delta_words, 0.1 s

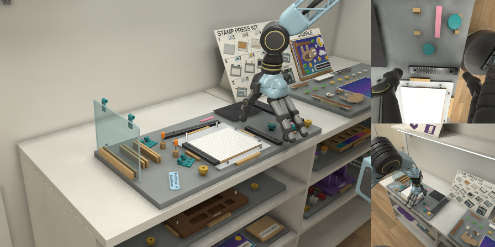R 262 529 1119, 0 100 0, 64 0 -77, 149, tips 0 -87 176, 30 125 157, 0 85 178, -30 125 157. Base. Camera 1439, 1 43 90, 100 -3 0

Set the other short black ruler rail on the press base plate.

R down 10 tipaway 0 close 1t500500500i500500500m500500500r500500500 B500500500
